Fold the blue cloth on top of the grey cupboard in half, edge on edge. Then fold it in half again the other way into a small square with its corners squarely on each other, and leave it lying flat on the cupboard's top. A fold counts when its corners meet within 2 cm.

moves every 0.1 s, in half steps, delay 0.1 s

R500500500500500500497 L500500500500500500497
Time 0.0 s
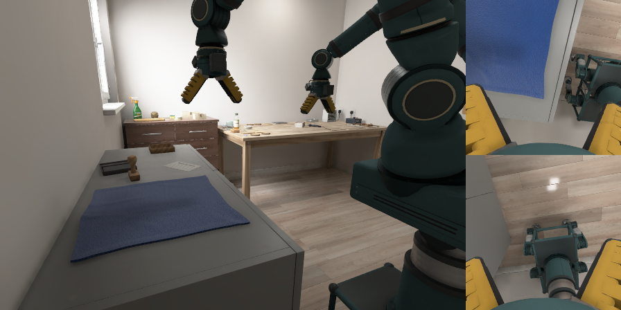C515 R585521487500600500593500537087e647428450 L489508400500600500593500537087e553419361

R485506478501492501500 L491508489500492500500
R463514443502478504493 L476522470500478500493
R446520417502468507500 L464532456500468500500
R442522413503468508496 L463534455500466500490
R443524414503468508500 L464532456500466500500
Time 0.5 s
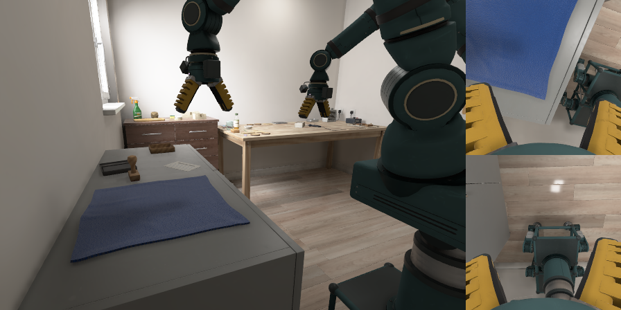C515 R577524475496600501585503552078e644428447 L484513393500600500585500552078e550420362

R446522414503468508496 L466532457500468500496
R443522411503466508500 L463534455500468500500
R442522413503466508496 L463534455500468500496
R443524414503466508500 L463532455500466500500
R443522414503468508496 L464532456499466501495
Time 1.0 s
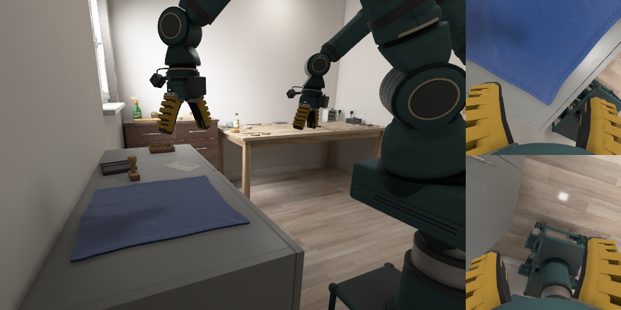C515 R562530452489599502566506575071e635429441 L475521382501600500566499575071e542424363

R445522413502468507500 L464534456499466501500
R443522411502466507495 L464534456500466500496
R443522414503468508500 L464532456501468501500
R442522413503466508495 L463534455500466500495
R443522414503468508500 L463534455500466500500
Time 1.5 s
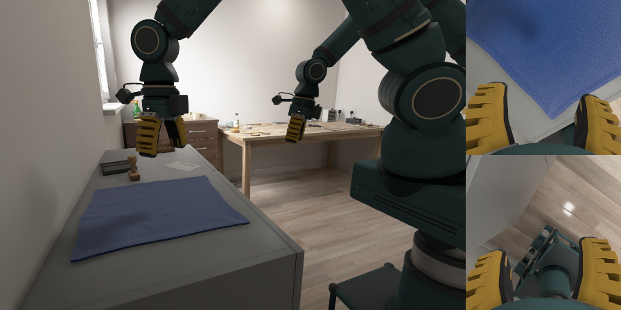C515 R546536426481598500537507593061e620434432 L464531369500600500537500593061e532432364

R445522416503468508496 L464532456499468501495
R443522411503466508500 L463532455499466501500
R445522413503466508495 L464532456500466500496
R443524411503466508500 L464534456500466500500
R442522413503468508495 L463534455500468500495
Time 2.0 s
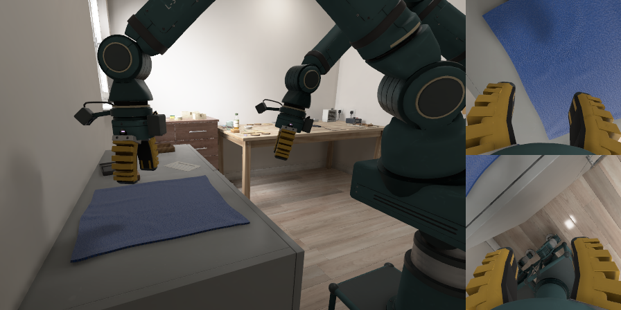C515 R533542406476597497510506599054e610440425 L456539358501600500510500599055e524438363

R442522413503468508500 L463534455500468500500
R445522413503468508495 L464534456499466501495
R446522414503466508500 L464532456499466501500
R445522413503466508495 L464532456501466501495
R442522413503466508500 L463534455501466501500
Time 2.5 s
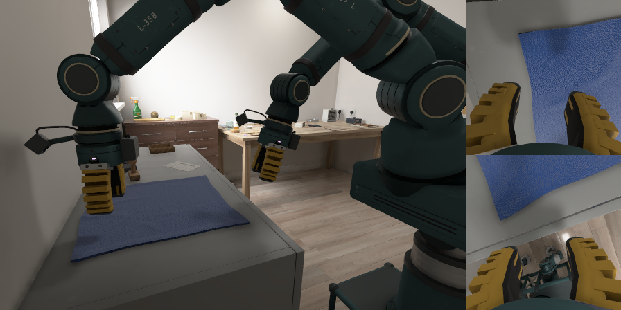C515 R518547383471595491480503598044e598452415 L447547346500600500480500598045e515450361

R443522414502468507500 L463534455500468500500
R458518436500476506500 L473526467500476500500
R481508471 L490512485
R497500494500496503500 L500500497499496501500
hold
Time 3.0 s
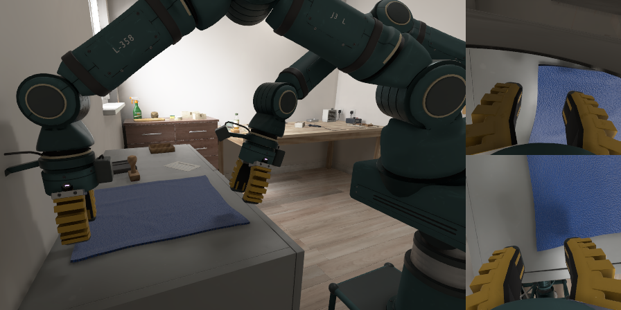C515 R508552367469594487461500592044e590465406 L440554338500600500461500592044e509461358

hold
hold
R500500500
hold
hold
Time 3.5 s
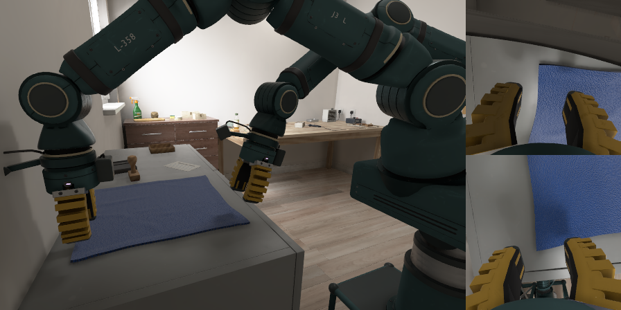C515 R508552368469594486460500592044e590465406 L440553338500600500460500592044e509460359

L499500501
hold
hold
R497506500 L500506500
R483542498500502500500 L495538506500502500500
R470580494 L491570513
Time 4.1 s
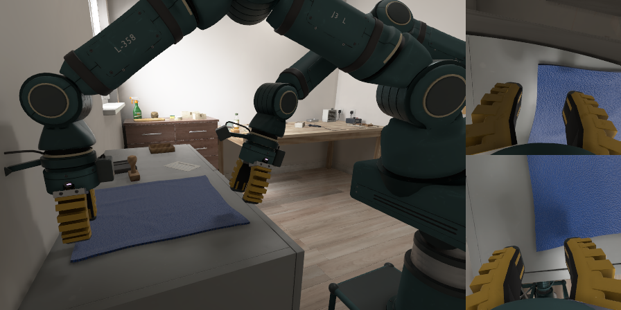C515 R508553367469594486460500592044e590465406 L440554339500600500460500592044e509460359

R473582494 L492574512
R483550498500500500485 L496550504500500500484
R494518503 L499518504
R497512509500500500471 L497510509500500500470
R493512516 L493512516
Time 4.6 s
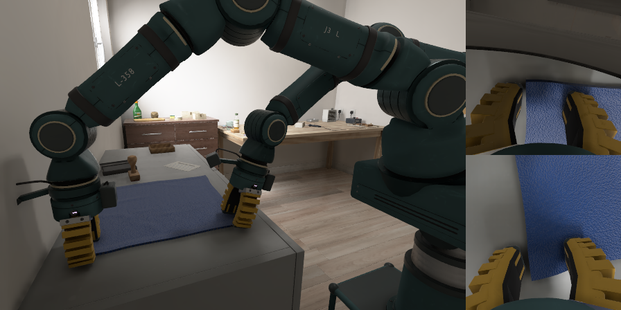C515 R503565367468594487461500592043e585478403 L439566341499600500461500592043e505469359

R494510519499500499460 L494510519499500499490
R493510516499500499490 L496510513499500499490
R495510509499500499494 L496508510499500499492
R496510507 L496508510499500499492
R499510507 L496508510499500499490
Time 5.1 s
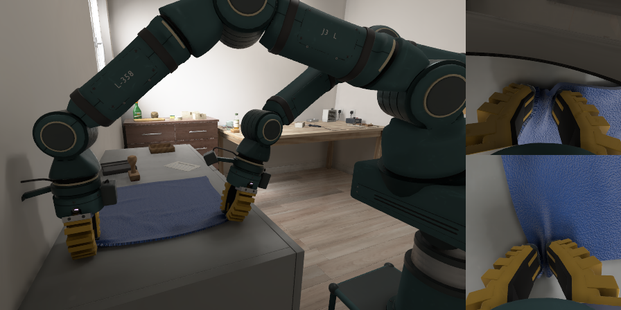C515 R501565370468594487461499592018e585479405 L437566344499600500461499592031e505470361

R500510506499500499490 L497508506499500499490
R500510503499500499490 L501508499499500499490
R503504497499500499495 L503502497499500499495
R501496499 L500494500500500497490
R497476500499500499491 L502476504500500497490
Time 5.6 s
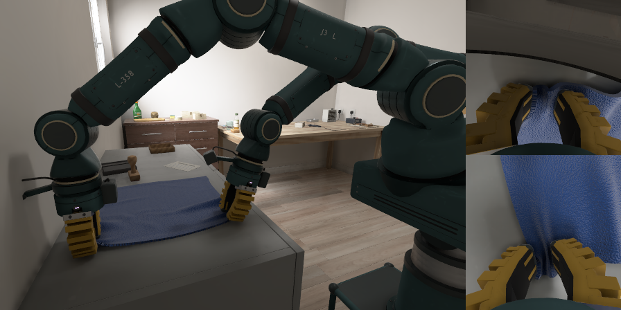C515 R501565371468594487461499592018e585479406 L437566345500600500461500592021e505470362

R496454499499500499491e506482511 L504454501500500500494
R497436497500500500495 L506436500
R500432500 L503430500500500500481
R500444500 L500446503
L500472500
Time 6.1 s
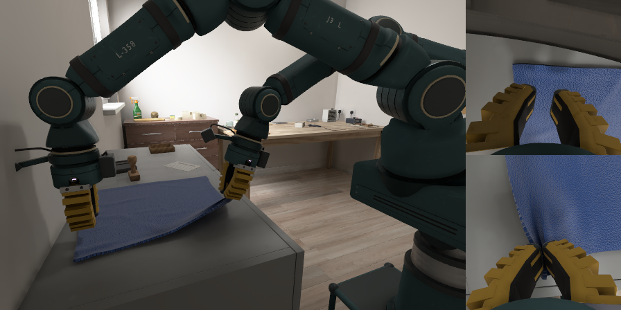C515 R500552371468594487461500592002e587473407 L438553346500600500461500592012e508462362

hold
L499502499
hold
hold
hold
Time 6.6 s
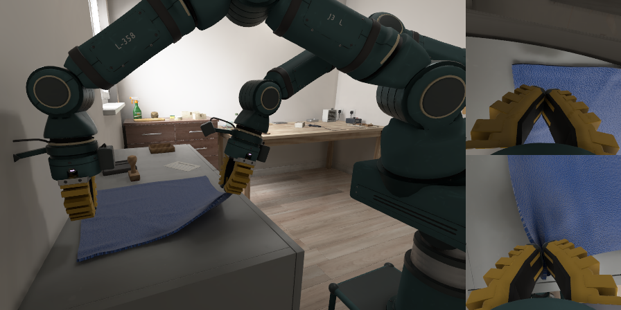C515 R500550371469594487461500592002e588471407 L438551346500600500461500592000e509460362

L507504490500494500540
L515508478500488500540
L519522471500486500540
L516534474500488500540
L511544483500492500520
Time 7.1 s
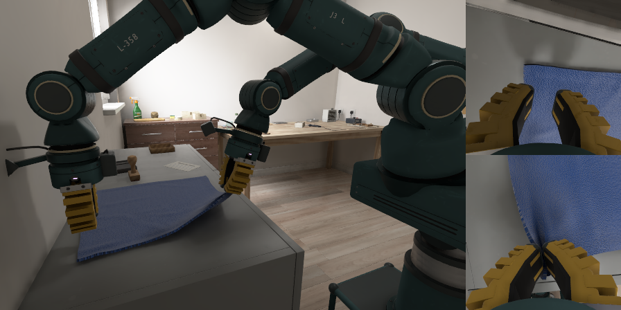C515 R500550371468594487461500592002e588471407 L440554341500600500454500589036e509460361

L505544488
L504542496
L501538499
L499534501
L499528501500500500484
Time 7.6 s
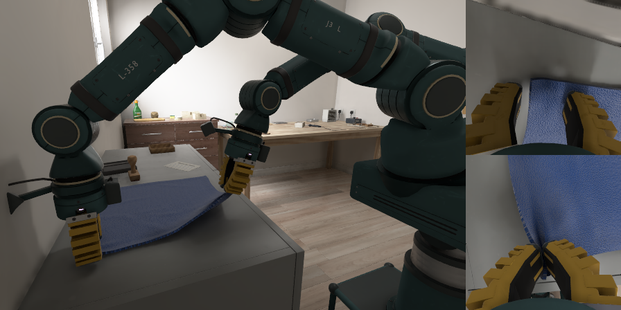C515 R500550371468594487461500592002e588471407 L442565339500600500452500588044e507465359

L497516506
L496514510499500499470
L492514514499500499500
L492512517499500499460
L493512513499500499490
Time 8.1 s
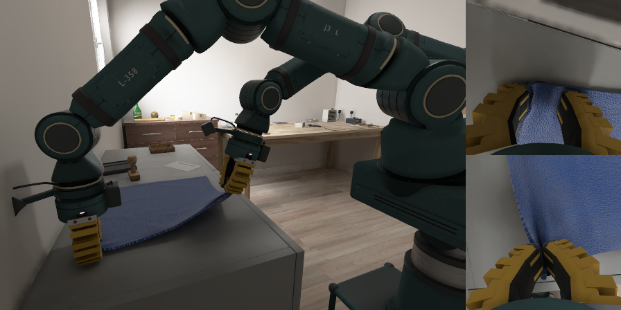C515 R500550371468594487461500592002e587471407 L440566342499600501452499588009e506468361

L496512510499500499495
L496512510
L497512509
hold
L500510503499500499490
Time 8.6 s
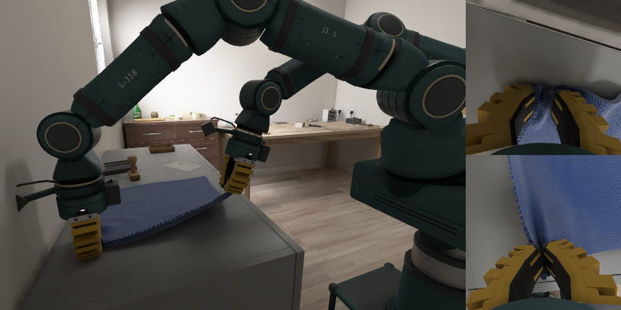C515 R500550371468594487461500592002e587471407 L439566344499600501452499588018e505468361

L501506499497500497493
L501496499
L501478499499500499495
L501456499
L501436501500502500500
